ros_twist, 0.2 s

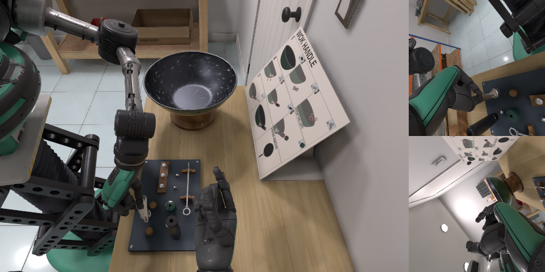R 455 -290 286, -12 58 81, 41 77 -49, 31, tips 15 15 124, 16 79 125, 6 44 74, -10 41 66, -21 39 59. L 290 -219 102, 29 -27 -92, 94 27 21, 0, tips 14 -41 123, 17 -50 124, 6 -44 66, -10 -40 58, -21 -40 53. Base. Camera 407 -470 646, 12 61 -78, 98 -20 -1

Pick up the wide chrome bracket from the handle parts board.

right_twist: {linear: {x: 0.001, y: 0.019, z: 0.007}, angular: {x: 0.00, y: 0.00, z: 0.00}}
right_gripper: {position: 0.031}
right_thumb: {thumb_x: 0.000, thumb_y: 0.000, thumb_z: 0.000}
right_index: {index_x: 0.000, index_y: 0.000, index_z: 0.000}
right_middle: {middle_x: 0.000, middle_y: 0.000, middle_z: 0.000}
right_ring: {ring_x: 0.000, ring_y: 0.000, ring_z: 0.000}
right_little: {little_x: 0.000, little_y: 0.000, little_z: 0.000}
left_twist: {linear: {x: 0.026, y: 0.011, z: 0.207}, angular: {x: -0.13, y: -0.17, z: -0.14}}
left_gripper: {position: 0.000}
left_thumb: {thumb_x: 0.000, thumb_y: -0.008, thumb_z: -0.003}
left_index: {index_x: 0.000, index_y: 0.011, index_z: -0.006}
left_middle: {middle_x: 0.000, middle_y: 0.000, middle_z: -0.009}
left_ring: {ring_x: 0.000, ring_y: 0.000, ring_z: 0.000}
left_little: {little_x: -0.001, little_y: -0.003, little_z: -0.006}
cmd_vel: {linear: {x: 0.000, y: 0.000}, angular: {z: 0.00}}
